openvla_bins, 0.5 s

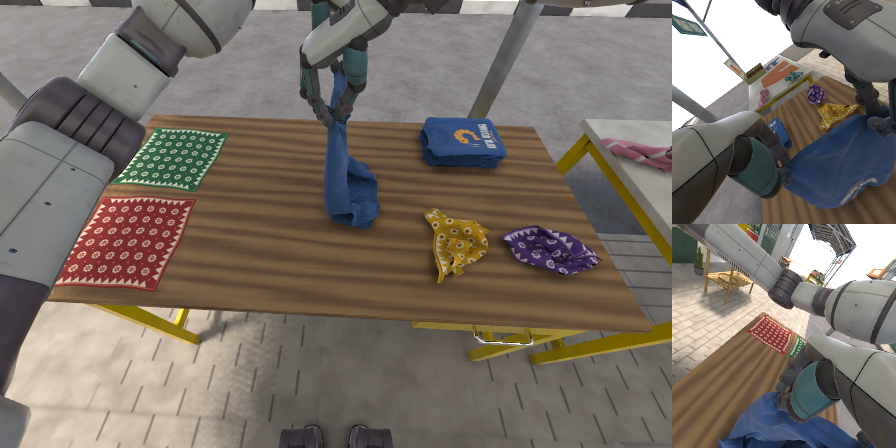R -3 -196 467, 1 57 82, -100 -3 4, 0, tips 22 50 152, 30 69 154, 6 68 153. L 6 -345 567, 0 55 83, -100 -5 3, 0, tips 23 -51 151, 30 -71 154, 5 -69 153. Base. Head 0 56. Camera 1406, 0 -56 -83

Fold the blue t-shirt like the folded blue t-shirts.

91 147 157 128 128 128 0 128 128 128 128 128 128 128 128 128 90 146 158 128 128 128 0 128 128 128 128 128 128 128 128 128 128 128 128 128 128
